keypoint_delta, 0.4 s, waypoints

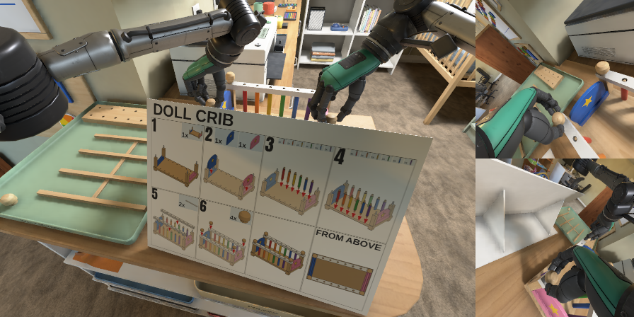R 198 294 412, 0 100 -1, -99 0 -13, 25, tips 15 27 125, 24 66 126, 6 67 125, -10 40 66, -21 39 59. L -79 293 495, 1 100 1, 84 0 -54, 25, tips 15 -27 125, 24 -67 126, 6 -68 126, -10 -40 66, -21 -39 60. Base. Head 11 34. Camera 454, -3 71 70, 100 4 0

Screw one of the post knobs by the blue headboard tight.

R500500500482501497519501505t501514496i499492498m500493498r500500497l500500497 L500500500484499509517499492t501490497i499506498m500504498r500500497l501500497 B500500500
